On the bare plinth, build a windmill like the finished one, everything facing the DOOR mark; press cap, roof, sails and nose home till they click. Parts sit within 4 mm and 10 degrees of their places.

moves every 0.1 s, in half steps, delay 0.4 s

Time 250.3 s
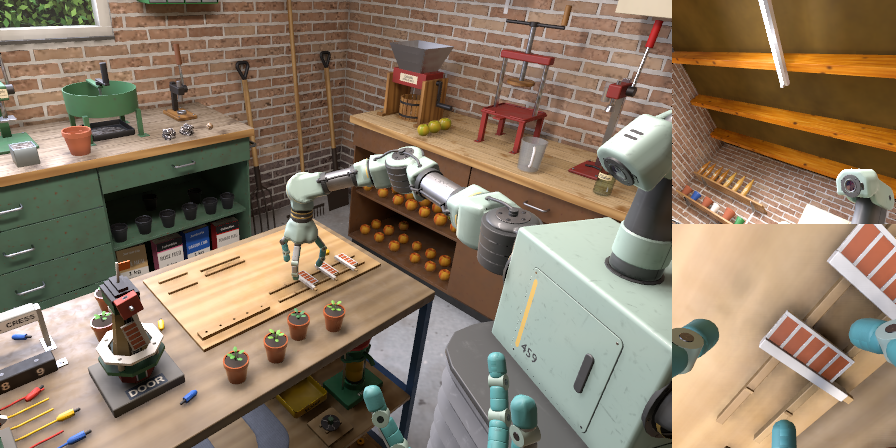C528 R485688532500600500577500436090t500447646i546526647m454526647e550605513 L534585327480418553529443423142t500582647i571459647m429459647e595683284

Rm513492500
Rm510494499
hold
hold
hold
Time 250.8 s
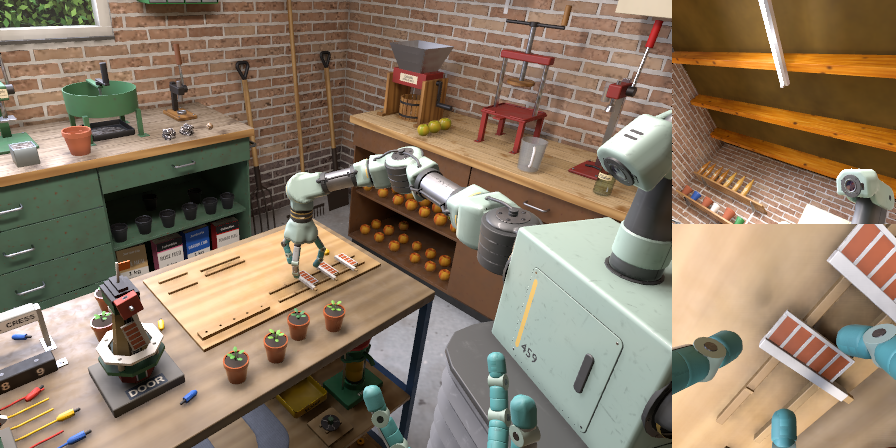C528 R485688532500600500577500436061t500466647i538522647m467519648e549605513 L534585327479418553529443423142t500582647i571459647m429459647e595683284

hold
hold
hold
R501496496
hold
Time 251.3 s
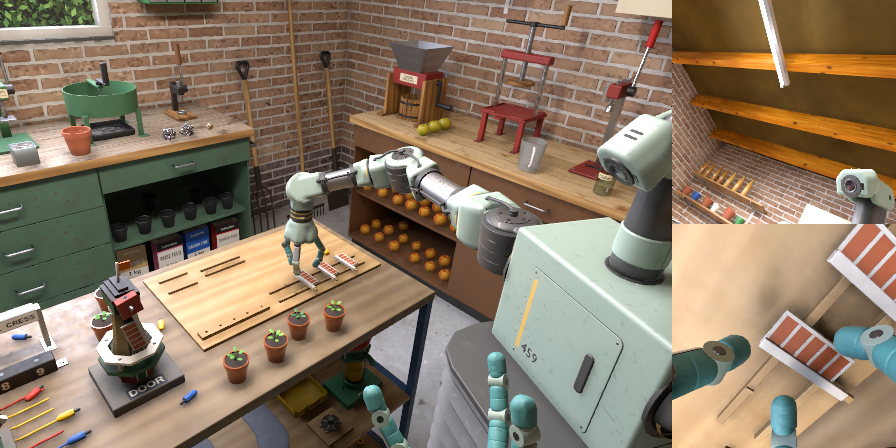C528 R485688532500600500577500436053t500468647i538522647m475514647e549605513 L534585327480418553529443423142t500582647i571459647m429459647e595683284

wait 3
R503508497501500498500
R506520495
R506532495
R507536496
R508530494
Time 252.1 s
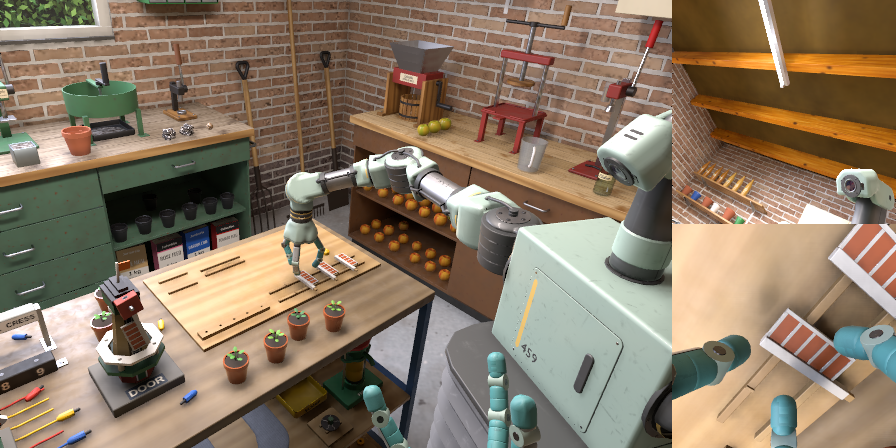C528 R485688531500600500577500436053t500468647i538522647m475514647e549605513 L534585327480418553529443423142t500582647i571459647m429459647e595683284

R511522493
hold
hold
hold
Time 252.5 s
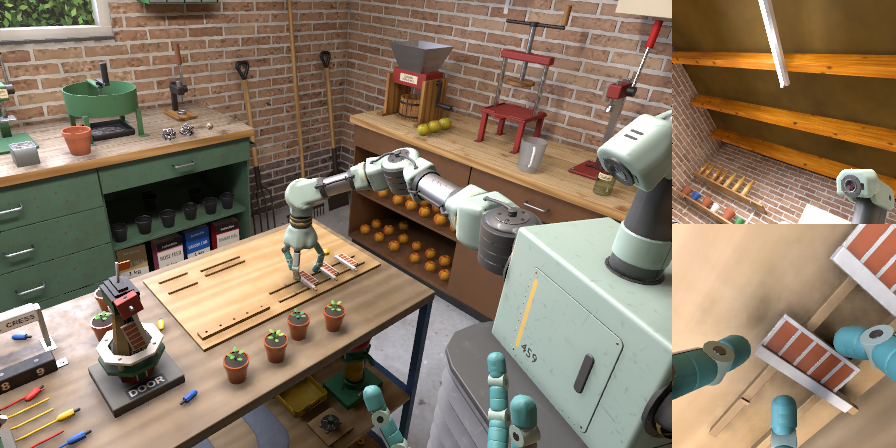C528 R486694531501600500577499436053t500468647i537522647m475514647e547606512 L534585327479418553529443423142t500582647i571459647m429459647e595683284

hold
Ri495497500m503498501
hold
Ri495497500m503498501
